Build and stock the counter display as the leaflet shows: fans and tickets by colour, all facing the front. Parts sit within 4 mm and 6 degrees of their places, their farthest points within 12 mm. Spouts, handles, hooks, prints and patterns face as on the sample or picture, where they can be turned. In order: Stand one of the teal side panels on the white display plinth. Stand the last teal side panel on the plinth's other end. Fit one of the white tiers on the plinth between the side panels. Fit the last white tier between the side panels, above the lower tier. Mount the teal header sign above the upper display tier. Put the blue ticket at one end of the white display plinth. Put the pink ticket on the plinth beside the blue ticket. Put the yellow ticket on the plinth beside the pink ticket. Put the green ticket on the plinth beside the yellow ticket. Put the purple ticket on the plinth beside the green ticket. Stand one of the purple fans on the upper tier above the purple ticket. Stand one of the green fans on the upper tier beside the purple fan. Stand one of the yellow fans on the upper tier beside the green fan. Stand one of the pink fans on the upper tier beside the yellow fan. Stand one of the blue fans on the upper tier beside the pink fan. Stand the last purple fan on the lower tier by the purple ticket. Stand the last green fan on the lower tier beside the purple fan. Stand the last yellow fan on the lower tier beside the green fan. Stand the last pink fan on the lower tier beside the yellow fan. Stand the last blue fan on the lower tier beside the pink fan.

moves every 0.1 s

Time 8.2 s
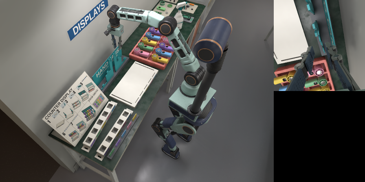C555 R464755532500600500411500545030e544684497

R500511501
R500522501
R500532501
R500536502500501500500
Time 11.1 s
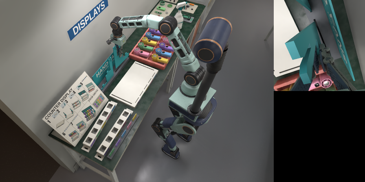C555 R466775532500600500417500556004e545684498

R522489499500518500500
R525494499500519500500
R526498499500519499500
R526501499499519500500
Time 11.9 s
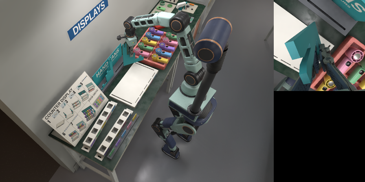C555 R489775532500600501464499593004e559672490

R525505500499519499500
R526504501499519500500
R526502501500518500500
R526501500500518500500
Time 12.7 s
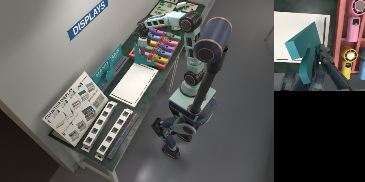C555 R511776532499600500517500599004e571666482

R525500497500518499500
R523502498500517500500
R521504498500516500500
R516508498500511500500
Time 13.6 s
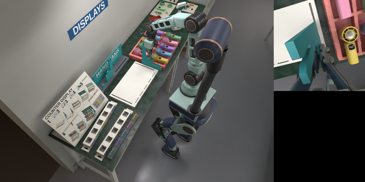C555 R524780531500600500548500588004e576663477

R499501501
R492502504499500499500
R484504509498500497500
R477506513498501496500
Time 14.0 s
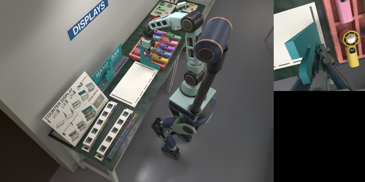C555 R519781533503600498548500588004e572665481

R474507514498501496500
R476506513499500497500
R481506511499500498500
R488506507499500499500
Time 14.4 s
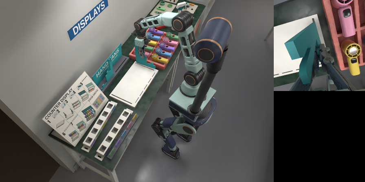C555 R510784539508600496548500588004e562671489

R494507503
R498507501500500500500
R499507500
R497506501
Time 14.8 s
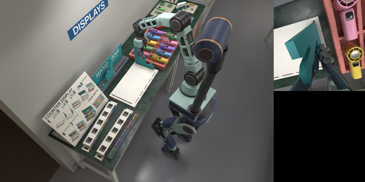C555 R509787539508600495548500588004e560672491

R497504502
R499503502502500502500
R501504500503500505500
R503504499504500506500
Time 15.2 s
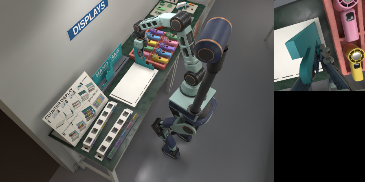C555 R509788539506600496548500587004e560672491

R503505499503500505500
R503508499502500503500
R503511499502500503500
R502514500
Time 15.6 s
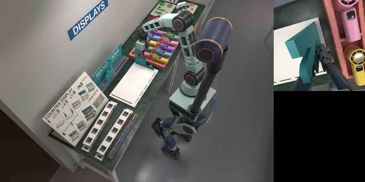C555 R510790538500600500548500587004e563670489

R501516500
R501517500
hold
hold
R501513500
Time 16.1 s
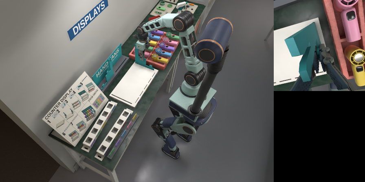C555 R510790538500600500548500587004e563671490

R501508500
R501504500
R501500500
R500499500
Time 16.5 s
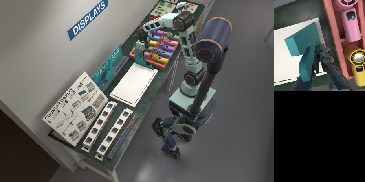C555 R510790538500600500548500587004e563670489

hold
hold
R501499500500500500516
hold
hold
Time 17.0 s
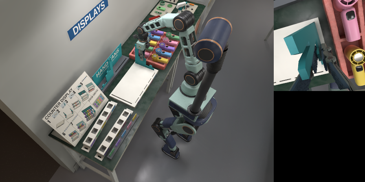C555 R510790538500600500548500587011e563670489

hold
hold
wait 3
R500493500
R500485500
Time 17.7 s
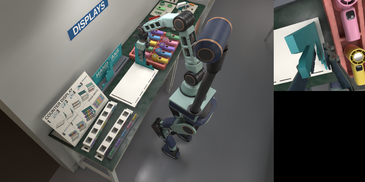C555 R510790538500600500548500587022e564670488

R500476500
R500470500
R500467500
R500468500500501499500
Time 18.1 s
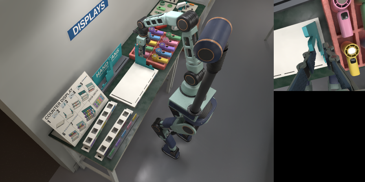C555 R510777538499600500548500588022e568667484

R500476500500507499500
R500485500500514500500
R500488500499518500500
R499489500500519500500
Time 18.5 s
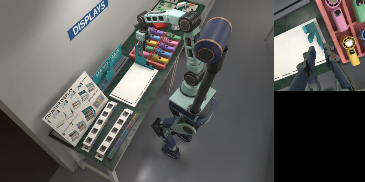C555 R510768538500600500563500578022e570666482

R499490499500519500500
R499491497500519500508
R497493496500519500500
R494497495500519500500
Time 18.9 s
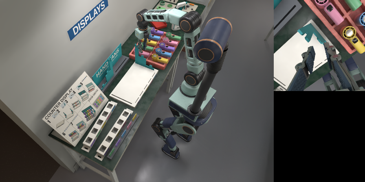C555 R510765537500600500580500559027e570666480

R491500495500519501500
R490503496500519501500
R490503497500519500500
R490503498500519500500
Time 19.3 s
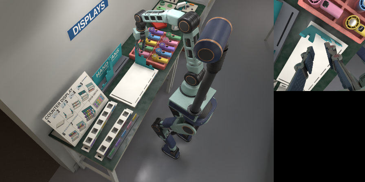C555 R506765535500600500595500531030e568666480

R490503499500519500500
R489502500500519500500
R489501499500519501500
R489502499500520501500
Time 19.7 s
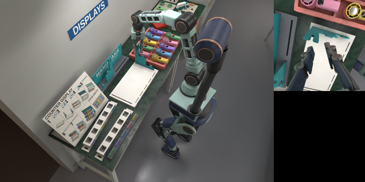C555 R501766535500600500600500506030e564667481

R490502500500519500500
R489501500500519500500
R489501499500519500500
R490501499500519500500
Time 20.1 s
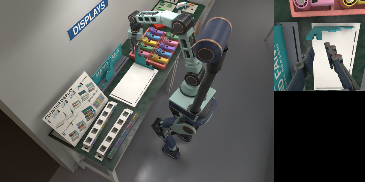C555 R496766535500600500596500473030e560669482

R490500500500519501500
R489499500500518501500
R490499500500518500500
R490499500501516500500
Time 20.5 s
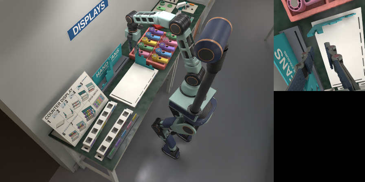C555 R492766535500600500585500447030e557671482

R492497499500512500500
R494497499500507500500
R497498500500504500500
hold
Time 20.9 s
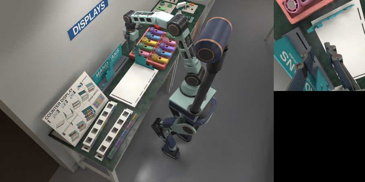C555 R489765534501600500577499436030e555671482

hold
hold
B500500505
B500500519
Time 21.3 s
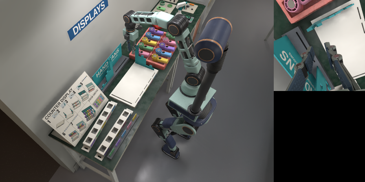C555 R488765533500600500578500437030e555671481

B500500537
B500500550
B500500556
B500500551
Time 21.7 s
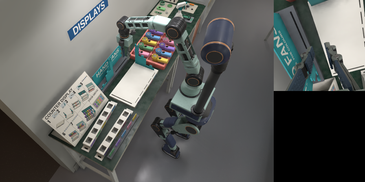C555 R478765516500600500586500450030e552671475

B500500540
B500500521
hold
hold
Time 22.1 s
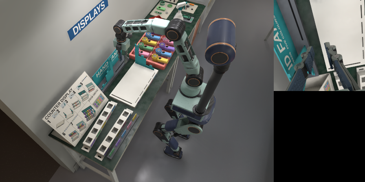C555 R475765509501600500589500455030e550671472

hold
hold
R495498497
R488494494
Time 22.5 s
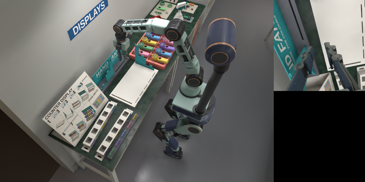C555 R474765509500600500589500454030e550672472

R478486488
R471479483
R465474482
R461475484
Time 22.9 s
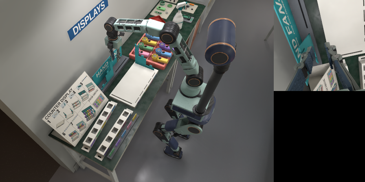C555 R460754502501600500589499454030e543675471

R458484485
R461497487
R473506491
R485509495500500501500
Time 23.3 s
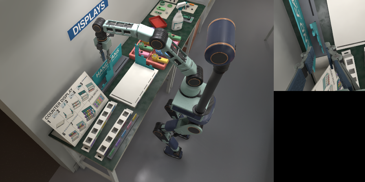C555 R446753497501600500589499455030e530686471

R494506498
hold
hold
hold
R501505500500500500492
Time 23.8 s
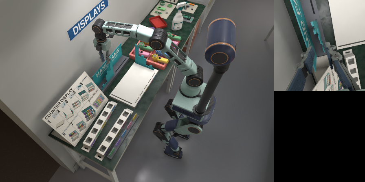C555 R445754496500600500589500455030e529687471

R501512500
R501523500
R501531500
R500535500500500501500
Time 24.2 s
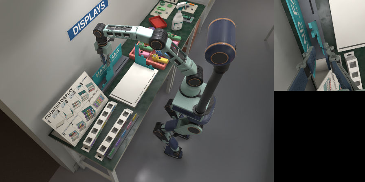C555 R446764497500600500589500454022e529687471

R500536500
R500535500
R500533500
R500532500
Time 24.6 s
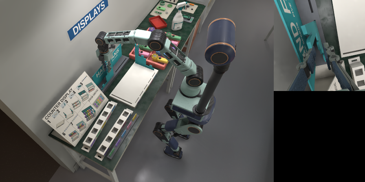C555 R446779497500600500589500454022e527688471

R500531500
R500524500
R500516500
hold
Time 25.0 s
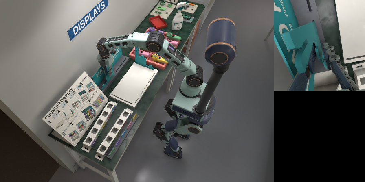C555 R446790497500600500589500454022e525691471

R500501500
R500500500
R500500500500500500478
hold
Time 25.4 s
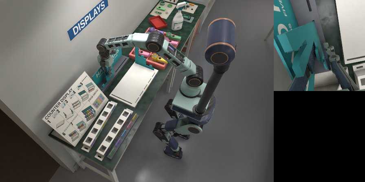C555 R446790496500600500589500454021e525691471

hold
hold
hold
hold
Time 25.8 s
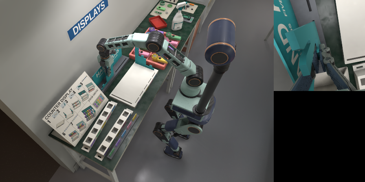C555 R446790497500600500589500454004e525691471

hold
hold
R500493500
R500485500
R500476500
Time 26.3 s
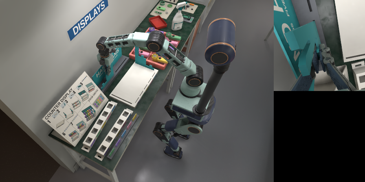C555 R446787496500600500589500454004e526690471

R501471500500499500500
R503472497500493500500
R505476493500487500500
R508483487500483499500
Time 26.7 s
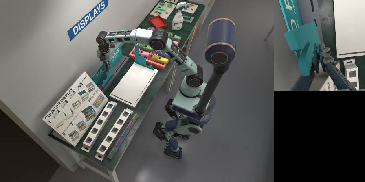C555 R447774495499600500594501466004e530686470

R510489483500482499500
R512496481500481499500
R512501480500481500500
R512505480500482500500
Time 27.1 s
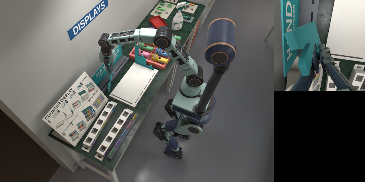C555 R453773486499600500600501494004e535681468

R512506481500482499500
R512506480500481499500
R511505480500482500500
R512503480500482500500
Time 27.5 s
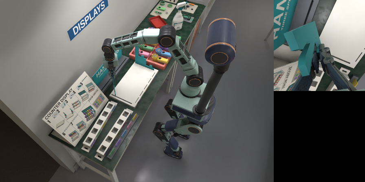C555 R458776478499600501597500522004e540677466

R513501480500482500500
R513500480499482499500
R513500481500482499500
R513500481500481500500
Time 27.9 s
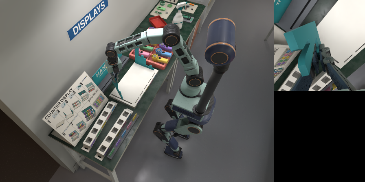C555 R463776470500600500589500545004e545674464

R514499480500481500500
R514499480500482500500
R513500480500482499500
R513501480500482499500
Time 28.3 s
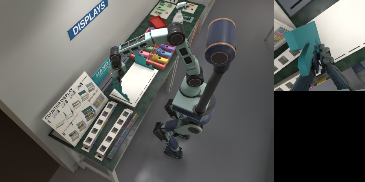C555 R469776461499600500573500568004e550671462

R513502481499482500500
R513504482499483500500
R511505484500485500500
R508507488500489500500
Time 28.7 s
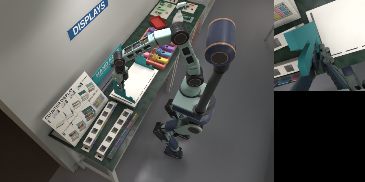C555 R475778453499600500551501586004e553669461

R505508492500494500500
R503506497500498499500
R501502499
R500499500500500500500
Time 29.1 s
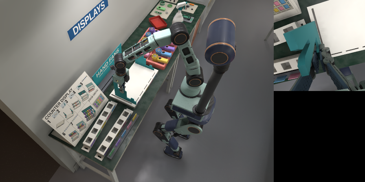C555 R476780452500600500548500588004e553669461

hold
R499500501
R495502504500500499500
R490504507499500498500
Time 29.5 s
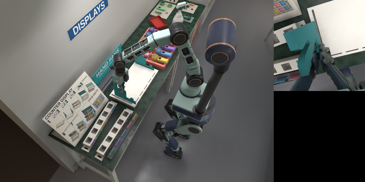C555 R475780453501600500548500588004e552669461

R486506510498500497500
R484506512498500496500
R486506511498500496500
R488506509498500497500
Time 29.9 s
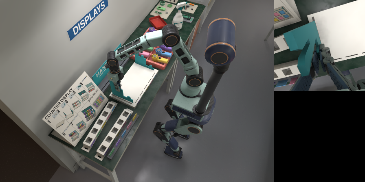C555 R468783457507600496548500588004e544674464

R492506505
R496507502
R498507501500499500500
R499508501
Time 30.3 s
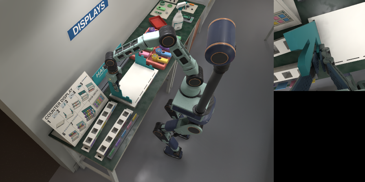C555 R466786458507600496547500588004e540677465

R497506502
R497503502
R498503501502500502500
R501504500503500505500
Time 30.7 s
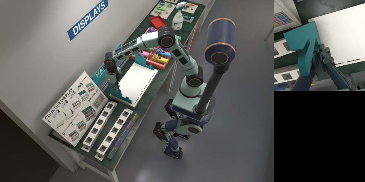C555 R466787458507600496547500588004e539678465

R504504499503500506500
R503504499503500505500
R502507499503500503500
R502511499502500502500
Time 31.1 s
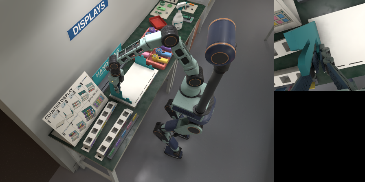C555 R467789457501600500548500588004e542675464

R501515500
R501516500
R501517500
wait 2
R501513501
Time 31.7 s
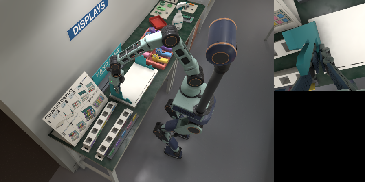C555 R468790457500600500548500588004e542675463

R501508500
R501504500
R501500500
R501499500
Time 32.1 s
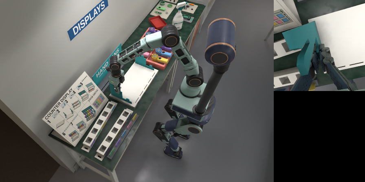C555 R468790457500600500548500588004e543675463

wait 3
R500499501500500500516
hold
hold
R500499500
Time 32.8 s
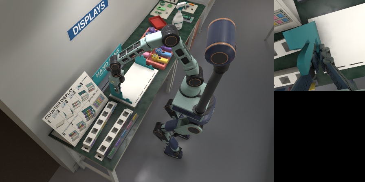C555 R468790457500600499548501588004e543675463

hold
hold
hold
hold
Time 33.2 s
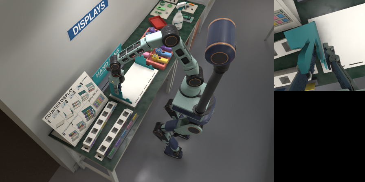C555 R468789457500600500548500588022e543675463

hold
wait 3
R500493500
R500485500
R500476500
